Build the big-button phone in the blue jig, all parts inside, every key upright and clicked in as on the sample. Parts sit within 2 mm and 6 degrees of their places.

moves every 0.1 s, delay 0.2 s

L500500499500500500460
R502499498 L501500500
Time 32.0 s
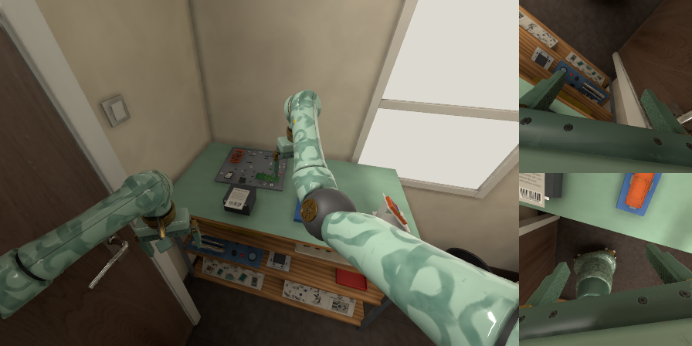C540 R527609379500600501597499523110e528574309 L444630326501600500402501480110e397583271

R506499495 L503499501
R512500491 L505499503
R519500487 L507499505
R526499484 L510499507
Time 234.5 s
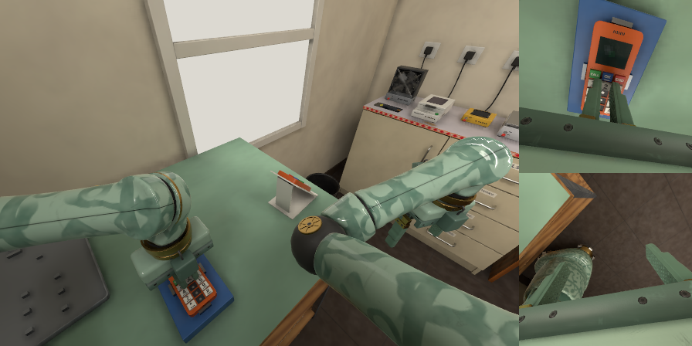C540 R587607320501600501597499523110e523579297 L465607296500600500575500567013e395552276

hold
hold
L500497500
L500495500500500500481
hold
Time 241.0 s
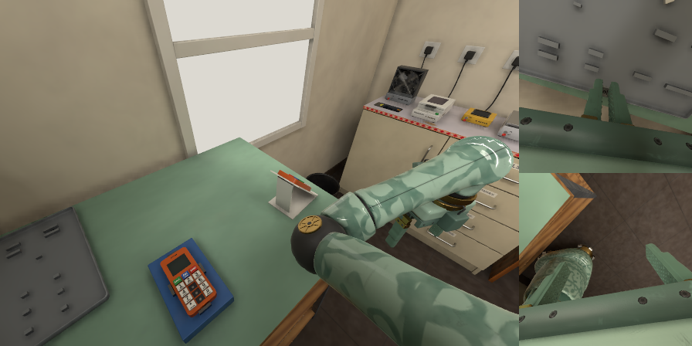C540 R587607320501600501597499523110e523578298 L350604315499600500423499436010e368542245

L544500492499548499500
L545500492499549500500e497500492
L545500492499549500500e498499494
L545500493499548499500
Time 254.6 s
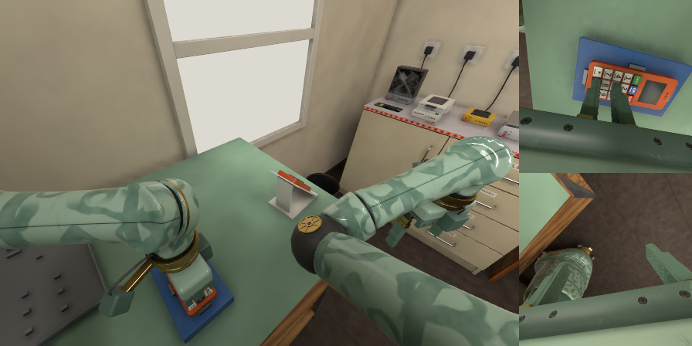C540 R587607320501600501597499523110e523578298 L469606290500600499435501576008e397548278

L500501500
L500503500
L500505499
L500506499
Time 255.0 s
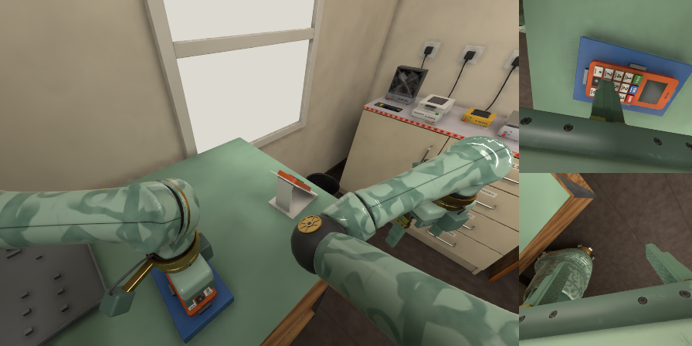C540 R587607320501600501597499523110e523578298 L469606290500600499435501576000e397548278

L500506499
L500506499
L500504499
L500502499
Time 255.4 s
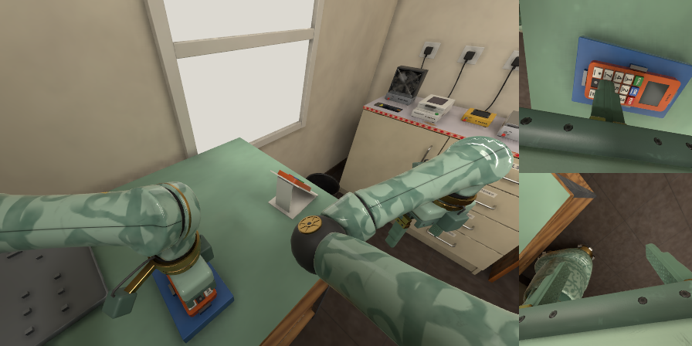C540 R587607320501600501597499523110e523579298 L469607290500600500435501576000e397549278

L500500499500500500500
hold
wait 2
L499496499
L495492499
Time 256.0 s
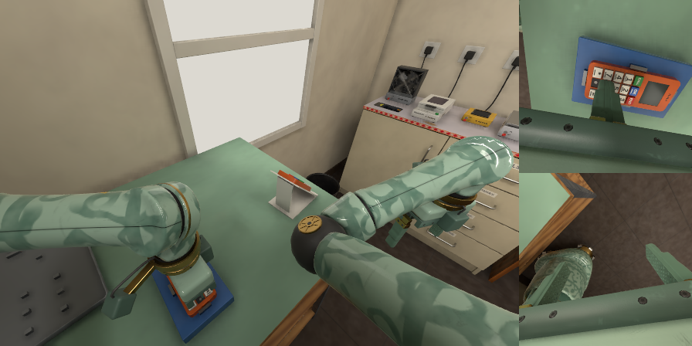C540 R587607320501600501597499523110e523578298 L469607290500600500435500576000e397549278

L484493499500502500500
L471498498500505500500
L456500497500508500500
L444500497500510501527e458507458
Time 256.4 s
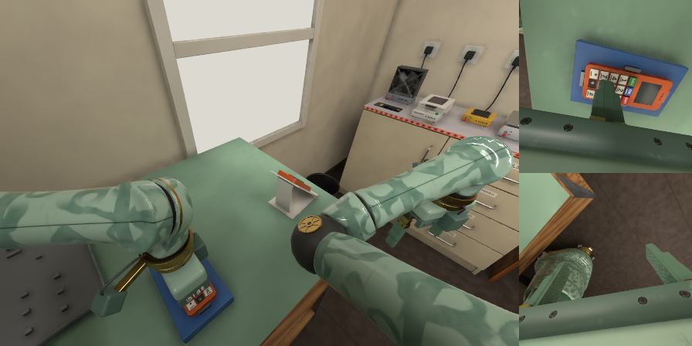C540 R587607320501600501597499523110e523578298 L464605290500600500436501577000e391548273

L438499496500512501500e458508451
L438500496500515500500
L437500497500518500500
L437500496500520501500
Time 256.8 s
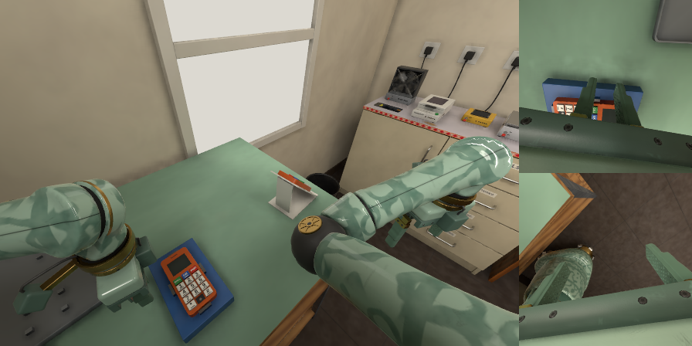C540 R587607320501600501597499523110e523579298 L443605289500600500447500585027e377550259

L437500495500520501500
L438499496500520501500
L438499497500519501500
L438500497500517501500
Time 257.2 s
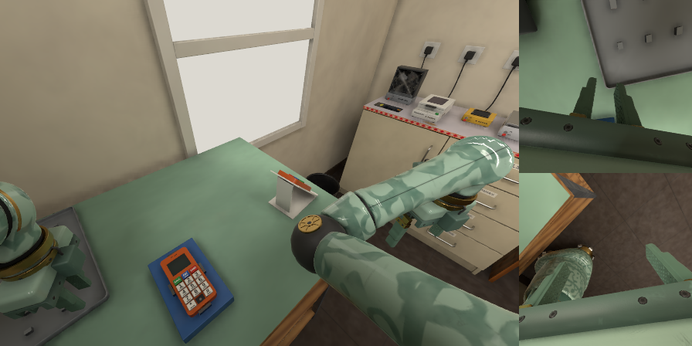C540 R587607320501600501597499523110e523578298 L416605288501600500474500597027e365550235

L437500497500515501500
L438500496500513501500
L442500496500511501500
L448502497500509500500
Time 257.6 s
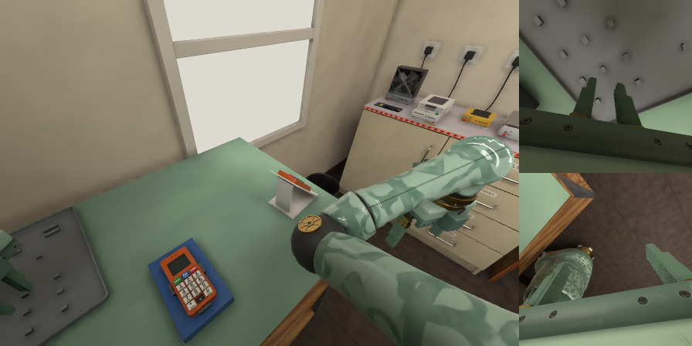C540 R587607320501600501597499523110e523578298 L388605287501600500501500600027e362548219

L459510498501506500500
L473517499501503501500
L486515500500502501500
L495510501
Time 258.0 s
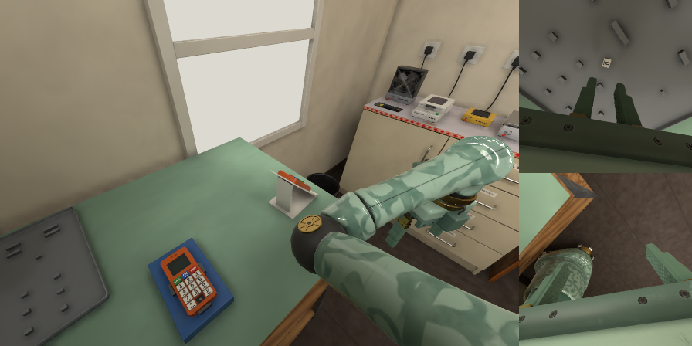C540 R587607320501600501597499523110e523578298 L366607286501600500514500599027e361547213

L499505500
hold
L501500500
hold
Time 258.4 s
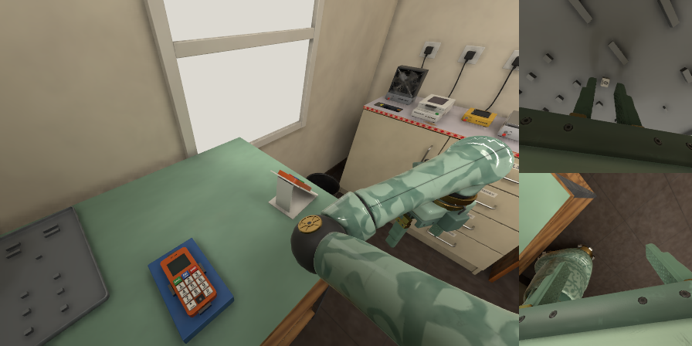C540 R587607320501600501597499523110e523578298 L362612286501600500516500599027e361549213

hold
hold
L500503499500500500491
L500507499
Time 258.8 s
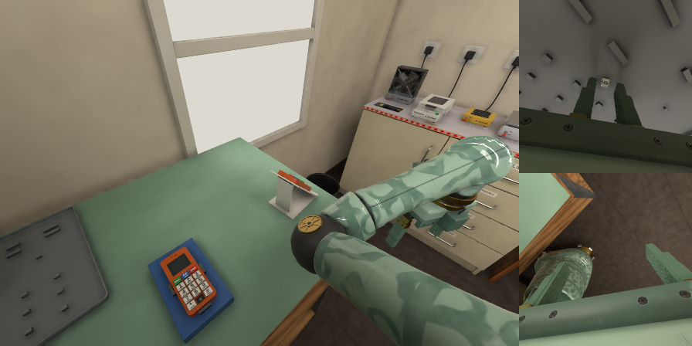C540 R587607320501600501597499523110e523578298 L362612286501600500516500599027e361549214

L500508500
L500506500
hold
L500500499501500500482
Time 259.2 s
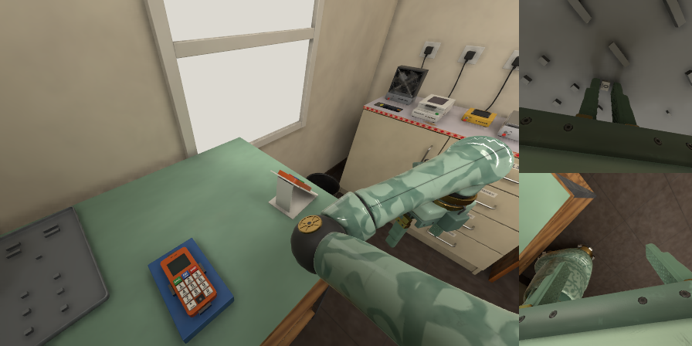C540 R587607320501600501597499523110e523578298 L362615286501600500516500599018e361549214

hold
hold
hold
L501498500
L501490500
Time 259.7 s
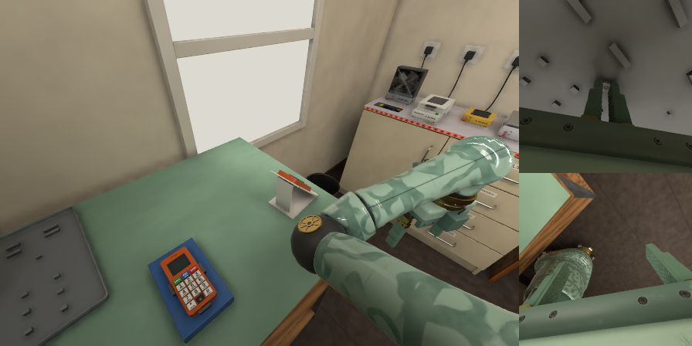C540 R587607320501600501597499523110e523578298 L362615286501600500516500599010e361549213

L504481500
L515475500500498500500
L527473500500496500500
L542482500499493500500
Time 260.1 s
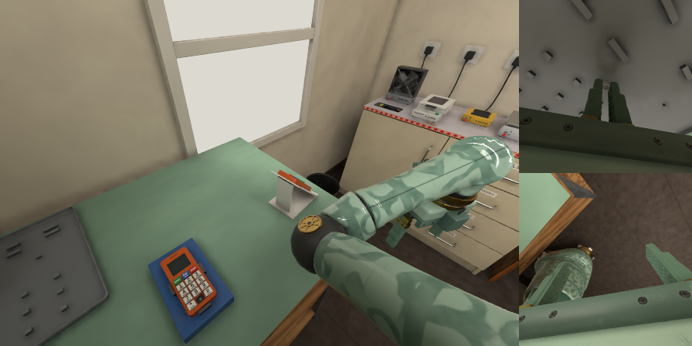C540 R587607320501600501597499523110e523578298 L363610286500600501516499599010e361548213

L556494501499491500500
L563499502499488499500e501502519
L564500502500485499500e502502525
L564500502500483499500
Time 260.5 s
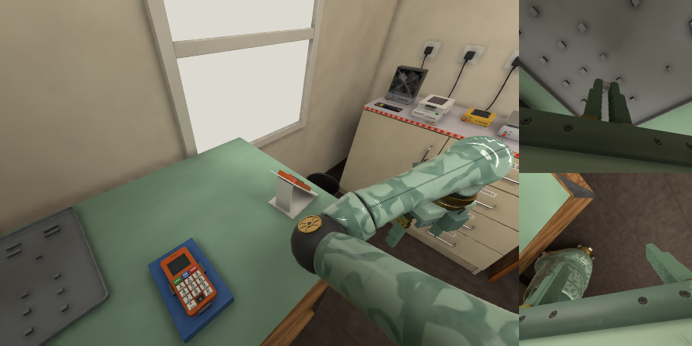C540 R587607320501600501597499523110e523578298 L383604286499600500504500600010e361548215

L565500501500481499500
L565500501500479499500
L565500501500479499500
L564500502499481499500
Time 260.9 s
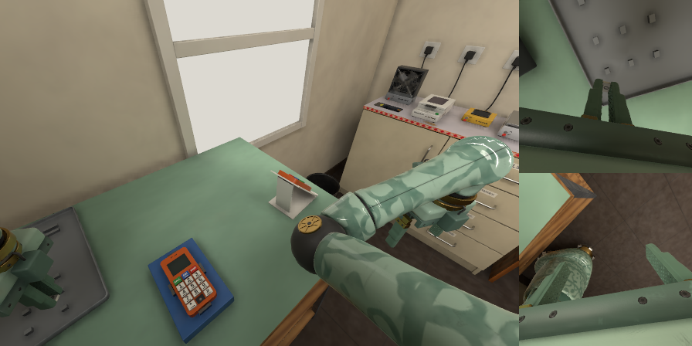C540 R587607320501600501597499523110e523578298 L411604286500600500477500597010e363550229

L564500502500482499500
L565499501500484499500
L565499501500486499500
L561500501500489499500
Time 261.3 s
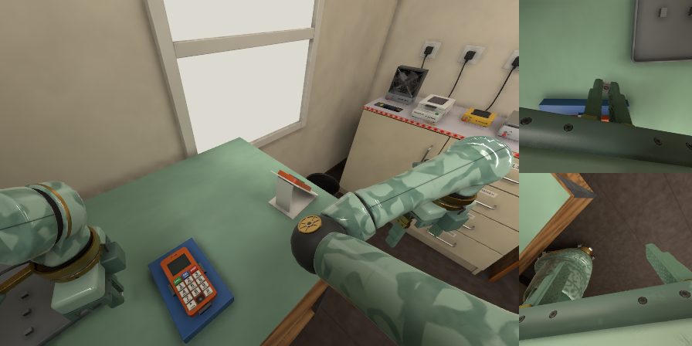C540 R587607320501600501597499523110e523578297 L439604287500600500450500586010e372550252

L556500501500491499500
L545499501500493499500
L533499501500495499500
L519503500
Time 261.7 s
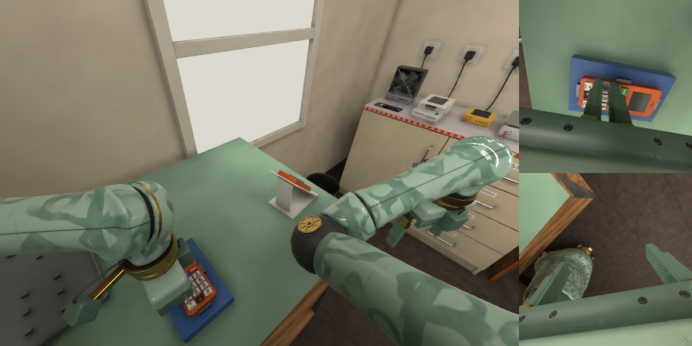C540 R587607320501600501597499523110e523578297 L464604287499600499437500577010e391547273

L507505500
hold
L500501500
hold
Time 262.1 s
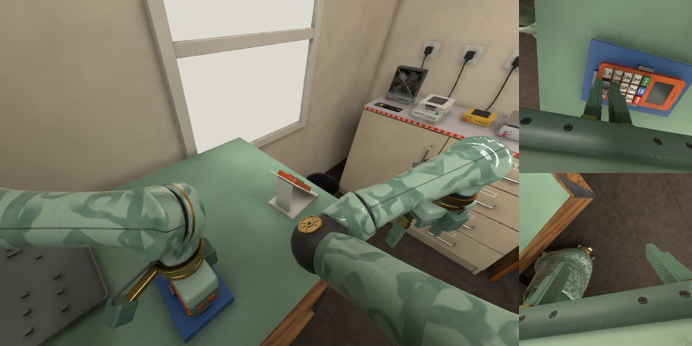C540 R587607320501600501597499523110e523578298 L471605287500600499434501575010e399547279

hold
L500501499
L500503499
L500503499
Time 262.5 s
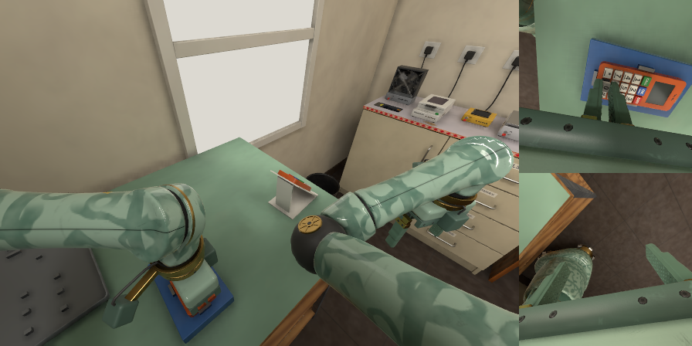C540 R587607320501600501597499523110e523578298 L471605287500600499434501575010e399547279

L500502499
hold
L500500500500500500510
L500500500500500500506
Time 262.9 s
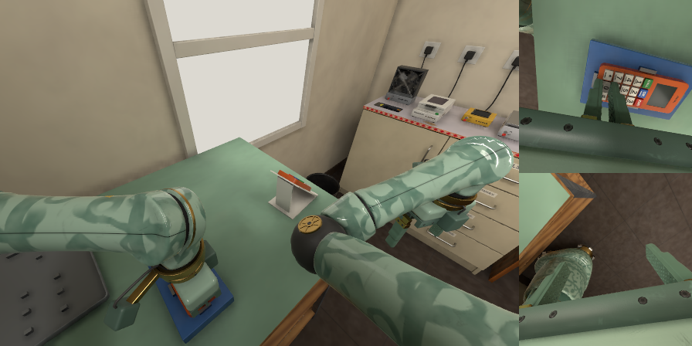C540 R587607320501600501597499523110e523578298 L471607287500600499434501575010e399548279

L500499499
L500497499
L500495500
hold
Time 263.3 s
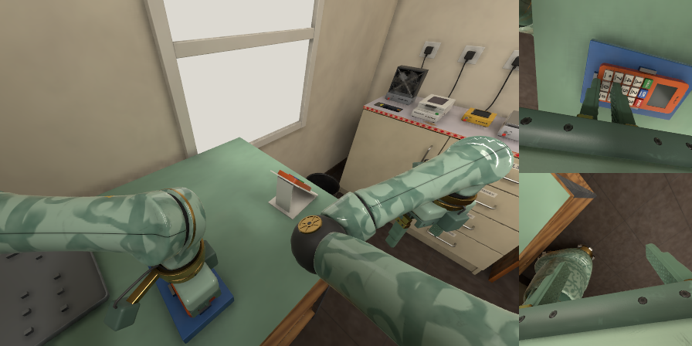C540 R587607320501600501597499523110e523578298 L471606287500600499434501575016e399548279

hold
L500499499500500500484
L501499499
hold
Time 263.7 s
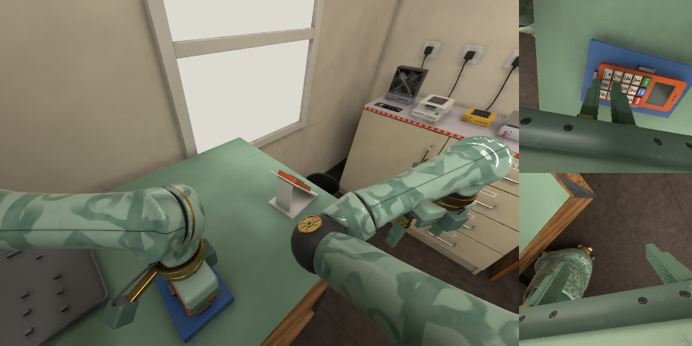C540 R587607320501600501597499523110e523578298 L471605287500600499434501575002e399547279

L500502500e501505500
L500504500e500507499
L500506500e500506499
L500507499e499506499
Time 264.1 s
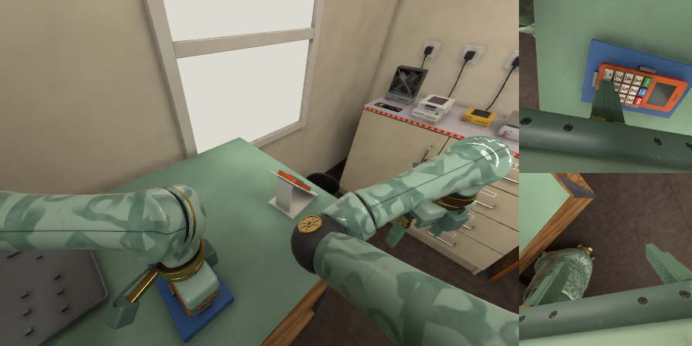C540 R587607320501600501597499523110e523578298 L471606287500600499434501575000e399548279

Le500505500
hold
L500503498
L500501498
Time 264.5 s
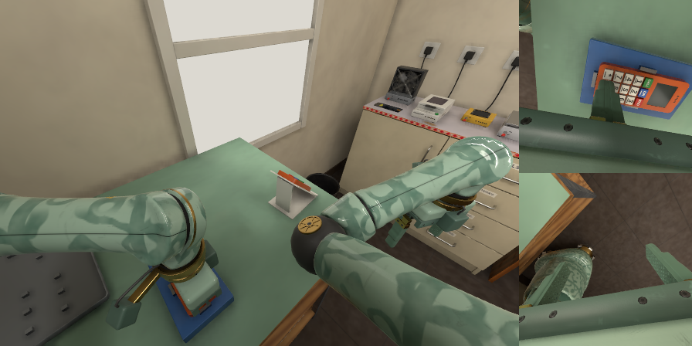C540 R587607320501600501597499523110e523579298 L471607288500600500434500575000e399549279

L500500498
hold
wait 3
L501492498
L503483495500500500530
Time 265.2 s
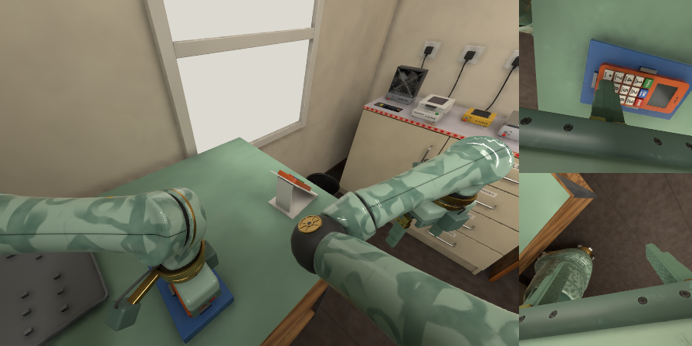C540 R587607320501600501597499523110e523578298 L471607287500600499434501575000e399549279

L508480487
L514482477
L519489470
L521497468e523493511
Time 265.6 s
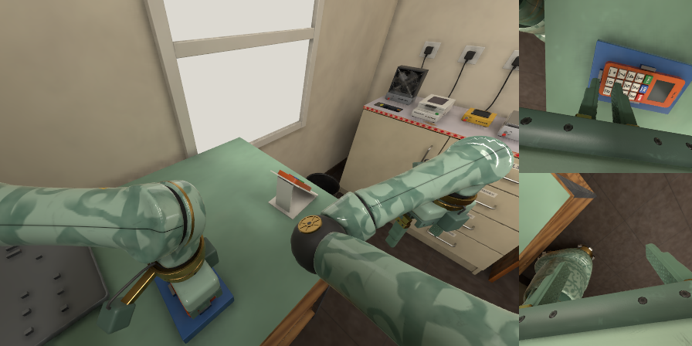C540 R587607320501600501597499523110e523578298 L473601285500600500434501575030e400544280

L516501474e520499509
L510502484e513501505
L505501493
hold
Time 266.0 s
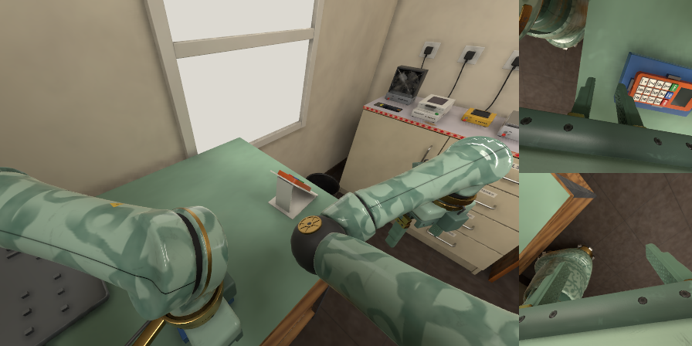C540 R587607320501600501597499523110e523579298 L481599272500600500434500575030e409539284

L500500499
hold
hold
hold
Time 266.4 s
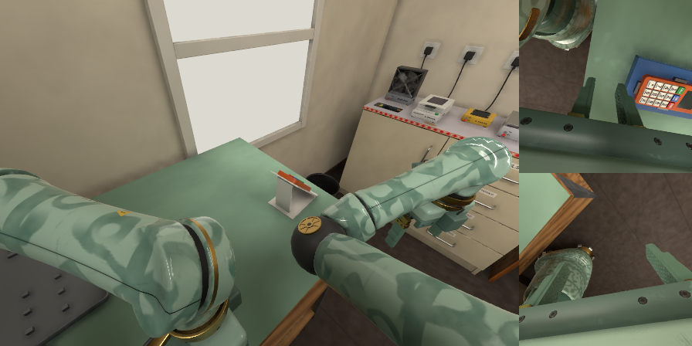C540 R587608320501600501597499523110e523579297 L482599270500600499434500575030e411540285

L500493499500500500530
L500485500
L500476499
L500468499
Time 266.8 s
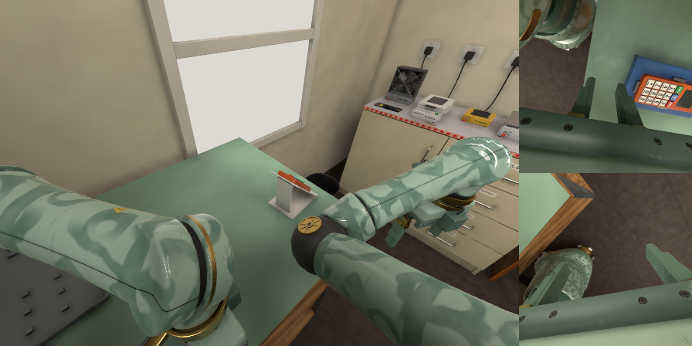C540 R587608320501600501597499523110e523579297 L482597270500600499434501575030e411539285

L501464499e501471495
L501465500e500473494
L500473500e499481495
L500482500
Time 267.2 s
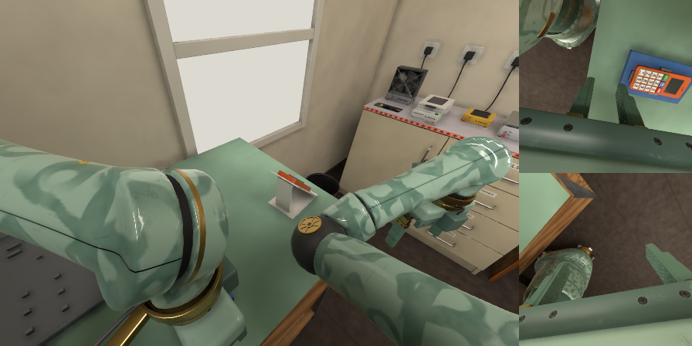C540 R587607320501600501597499523110e523579297 L482583270500600500434500575048e410527283

L500491499
hold
hold
L500500500
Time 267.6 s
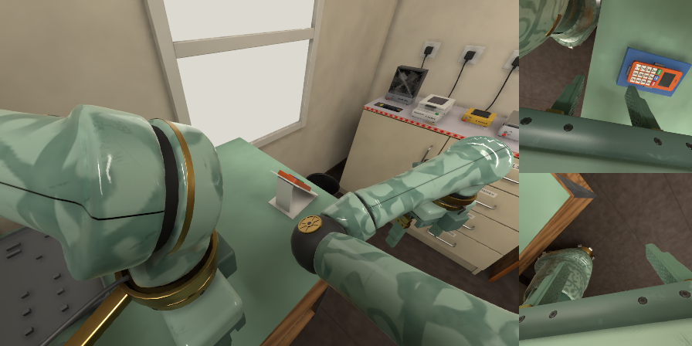C540 R587607320501600501597499523110e523578298 L482577270500600499434500575060e410521281

hold
hold
hold
hold
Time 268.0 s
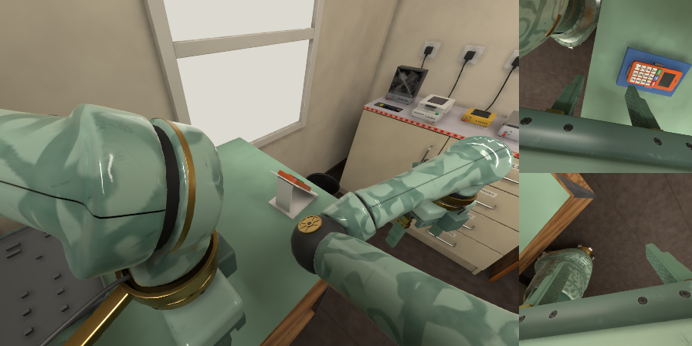C540 R587607320501600501597499523110e523578298 L482577270500600499434501575060e410521281

hold
hold
hold
hold
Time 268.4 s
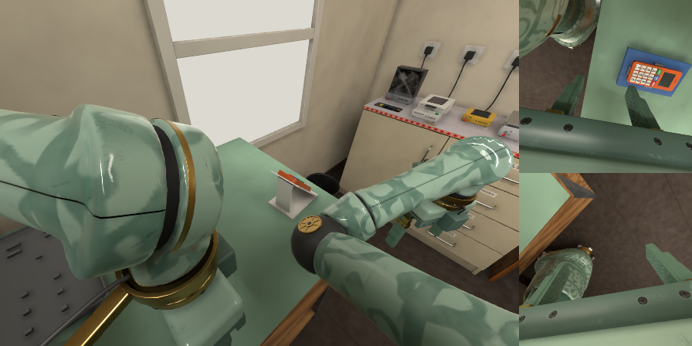C540 R587607320501600501597499523110e523578298 L482577270500600499434501575060e410521281

done
